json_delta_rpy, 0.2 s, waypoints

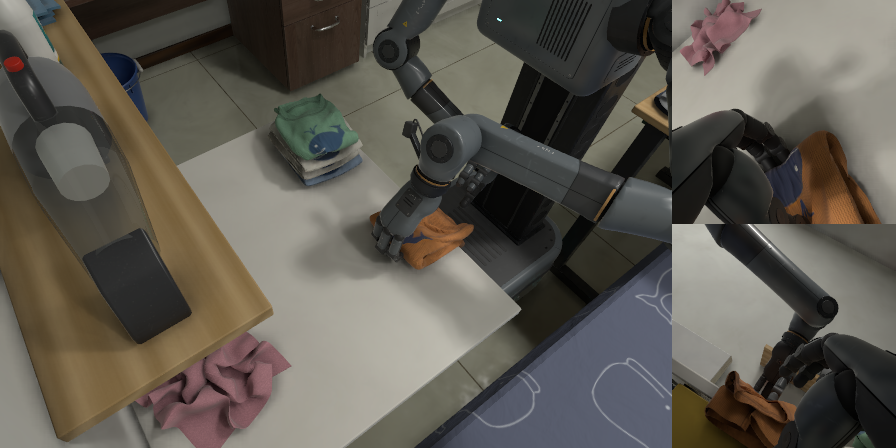R 302 86 739, 91 23 -34, 33 8 94, 84, tips 16 -3 123, 28 97 125, 6 97 124, -17 97 121. L 487 94 768, -27 -2 -96, -96 -5 27, 55, tips 16 -11 123, 27 -83 124, 6 -83 124, -16 -83 121. Base. Camera 876 425 1496, -33 -47 -82, -81 58 0

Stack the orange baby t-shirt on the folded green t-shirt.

{"right": {"position": {"x": 7.0, "y": 2.4, "z": 0.2}, "rotation": {"roll": 0.2, "pitch": -1.4, "yaw": -1.0}, "grip": 0.91, "thumb": {"thumb_x": 0.0, "thumb_y": -2.0, "thumb_z": 0.0}, "index": {"index_x": 0.0, "index_y": 2.0, "index_z": 0.0}, "middle": {"middle_x": 0.0, "middle_y": 3.0, "middle_z": 0.0}, "ring": {"ring_x": 0.0, "ring_y": 3.0, "ring_z": 0.0}}, "left": {"thumb": {"thumb_x": 0.1, "thumb_y": -0.4, "thumb_z": 0.0}, "index": {"index_x": -0.2, "index_y": 0.3, "index_z": 0.0}, "middle": {"middle_x": 0.0, "middle_y": 0.4, "middle_z": 0.0}, "ring": {"ring_x": 0.2, "ring_y": 0.2, "ring_z": 0.0}}, "base": {"forward": 0.1, "left": 0.0, "turn_left": 0.0}}
